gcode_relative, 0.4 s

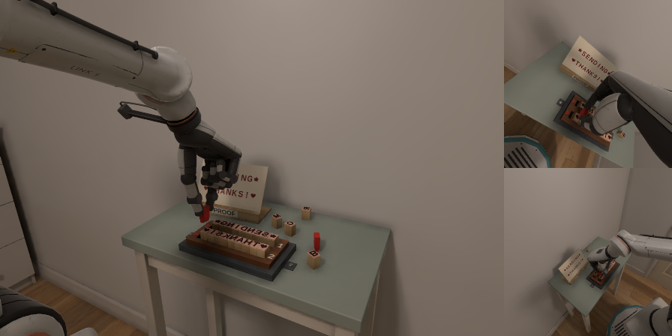R 445 178 925, -13 -12 -99, 92 35 -16, 6, tips 21 48 176, 22 86 178, 10 64 90, -14 61 80, -31 59 72. Base. Camera 115 -397 1238, 60 73 -33, 77 -64 -3

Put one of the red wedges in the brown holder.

G91 G1 X-6.7 Y9.7 Z-29.1 A-0.4 B0.2 C-0.6 S0.0
